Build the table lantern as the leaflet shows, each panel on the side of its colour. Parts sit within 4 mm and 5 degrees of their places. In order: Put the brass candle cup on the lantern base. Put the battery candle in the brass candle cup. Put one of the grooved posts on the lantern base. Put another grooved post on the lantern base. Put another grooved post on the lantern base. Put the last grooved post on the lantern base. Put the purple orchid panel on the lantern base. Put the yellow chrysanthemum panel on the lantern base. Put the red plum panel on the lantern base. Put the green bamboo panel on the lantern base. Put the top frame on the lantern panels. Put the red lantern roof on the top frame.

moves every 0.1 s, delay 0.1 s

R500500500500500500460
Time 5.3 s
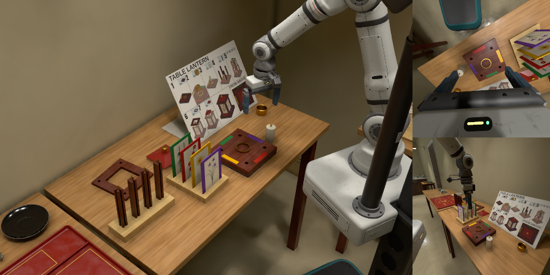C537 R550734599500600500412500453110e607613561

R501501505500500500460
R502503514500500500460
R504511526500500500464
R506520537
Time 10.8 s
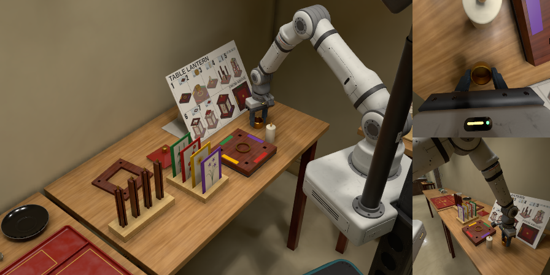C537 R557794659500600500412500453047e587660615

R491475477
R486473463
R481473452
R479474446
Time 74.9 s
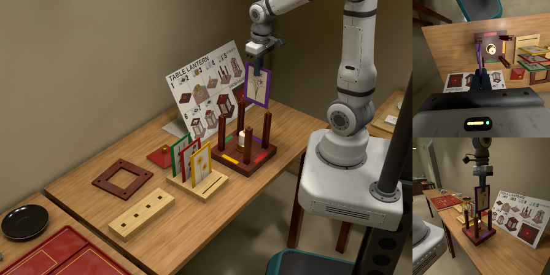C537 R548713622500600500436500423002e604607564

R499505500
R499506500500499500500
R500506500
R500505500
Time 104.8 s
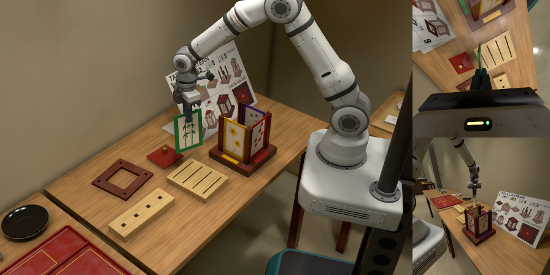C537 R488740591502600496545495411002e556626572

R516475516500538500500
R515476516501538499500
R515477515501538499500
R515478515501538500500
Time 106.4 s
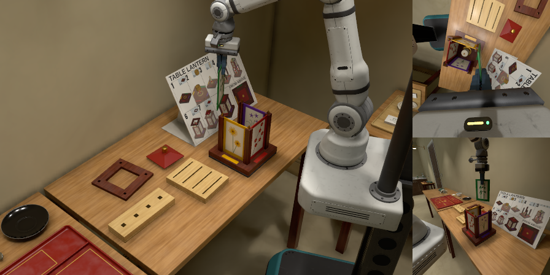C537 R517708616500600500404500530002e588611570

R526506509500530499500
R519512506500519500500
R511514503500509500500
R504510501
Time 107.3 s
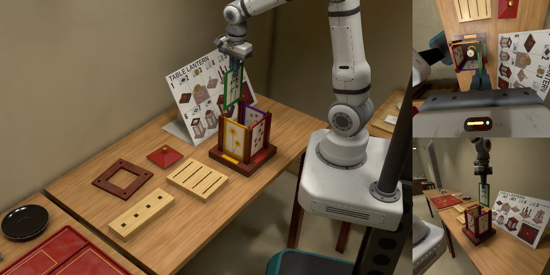C537 R527713619500600500422500563002e592610570

R500505501
R500505501
R500505501
R500505501
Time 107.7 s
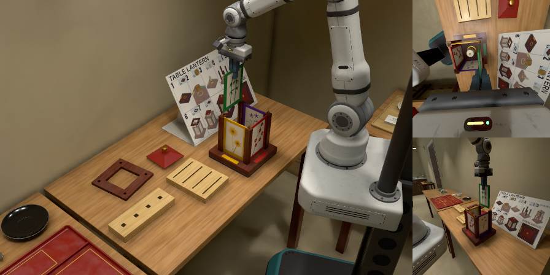C537 R527715620500600500422500563002e591610571

R500505500
R501505500
R501505500
R500505500
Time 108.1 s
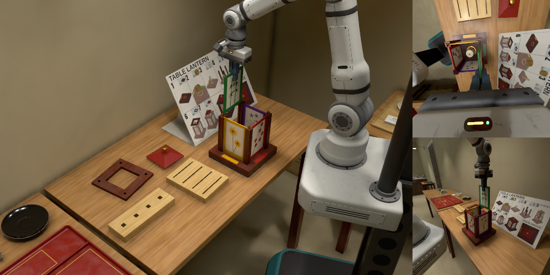C537 R527718620500600500422500563002e590611572

R500505500
R500506500
R500504500
hold
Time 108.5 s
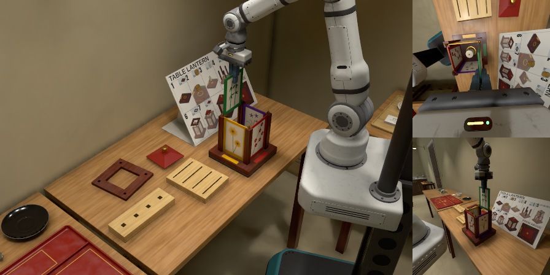C537 R527720620500600500422500563002e589611573

hold
R500510500501500500500
R501522500
R500531500
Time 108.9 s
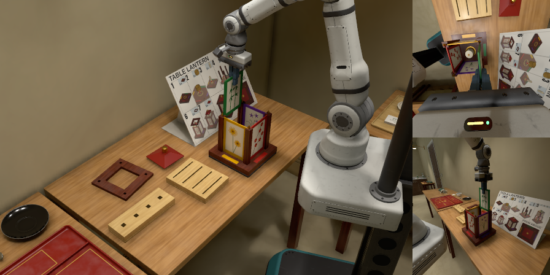C537 R527723620500600501422500563002e588611573

R501536499
R501538499
R500538500
R500538500
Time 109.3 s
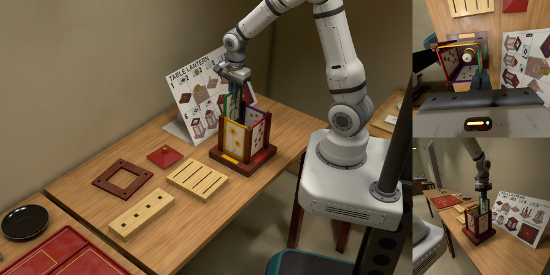C537 R527739620500600501422500563002e581615579

R501537500
R500532500
R500526500
R500518500
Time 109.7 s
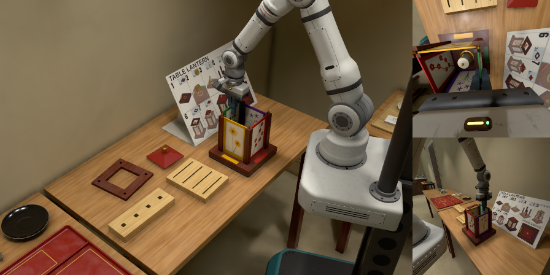C537 R527754620500600501422500563002e572621585

R501510500
R501504500
hold
R500502500500500500500
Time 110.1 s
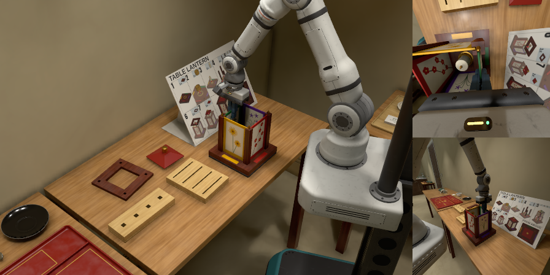C537 R527758620500600501422500563002e569623588

hold
R500500500
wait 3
R500500500500500500517
hold
hold
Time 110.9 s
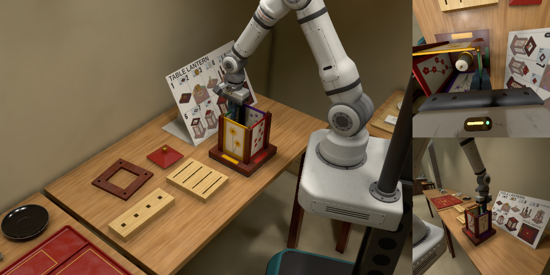C537 R527758620500600501422500563002e570623587

hold
hold
hold
hold
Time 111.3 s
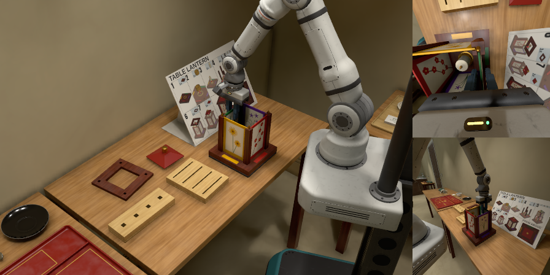C537 R527758620500600501422500563019e569623588

R500490500
R500479499500500500537
R498470496
R494468490
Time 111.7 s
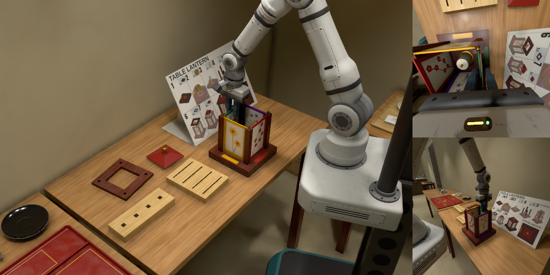C537 R527754620500600501422499563020e572621586

R482472478500499500500
R470480467500498500500
R458494462500497500500
R451508463499497500500
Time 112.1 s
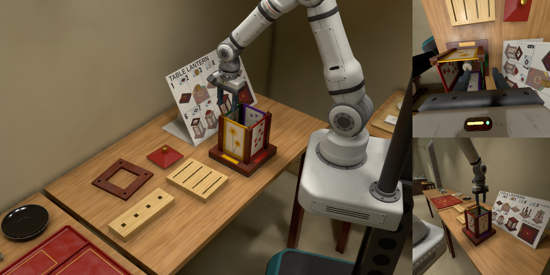C537 R520742611500600501422499562056e576617577

R448519466499497500500
R448525469499497500500
R449528471
R449530472500498501500
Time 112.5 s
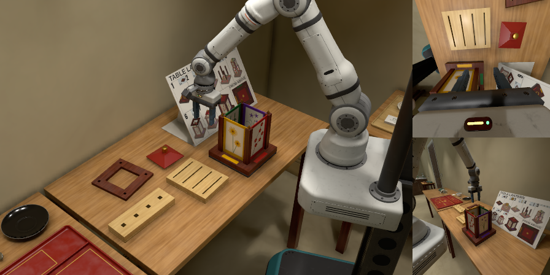C537 R498748596501600501419500558056e560624573

R449531473500497501500
R449531473499497501500
R448532474499498501500
R448532474500498501500
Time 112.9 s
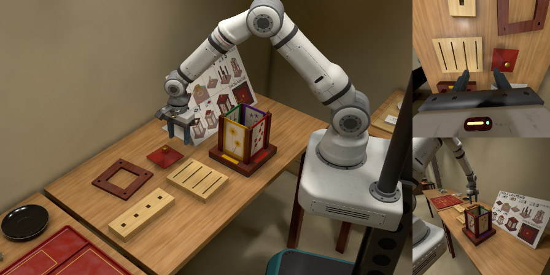C537 R476761584500600500417500555056e542638570

R449532474500498500500
R450532475
R453532477499499501500
R458531479499498501500
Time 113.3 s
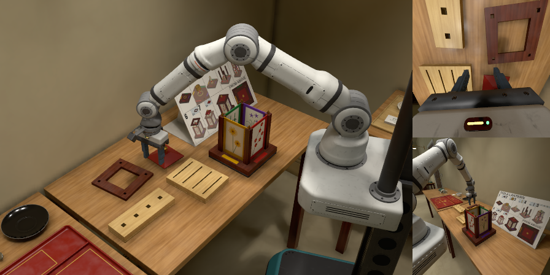C537 R454774572501600501415501553056e526658564

R470526486
R483520493
R493511498
R498504499500500501500
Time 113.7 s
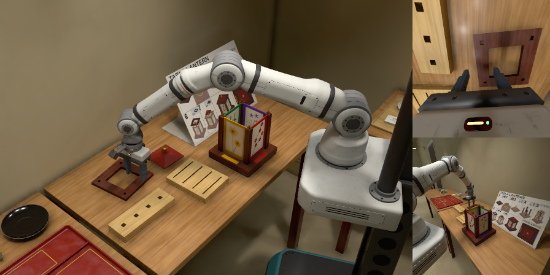C537 R441785566501600500414501552056e518676561

hold
hold
R500512501
R500523502
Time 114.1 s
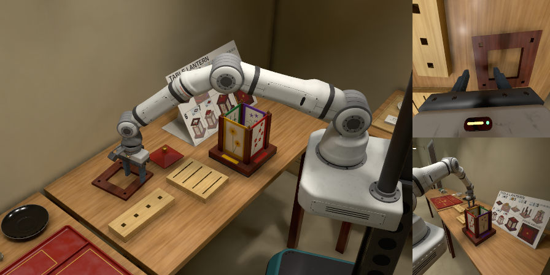C537 R440786565500600500414500552056e518677561

R501526502
R501520501
R501511500
hold
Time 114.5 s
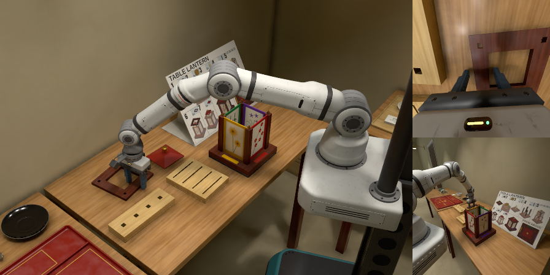C537 R441796566500600500414500552056e516683561

R500500500
R500500500500500500468
hold
hold
hold
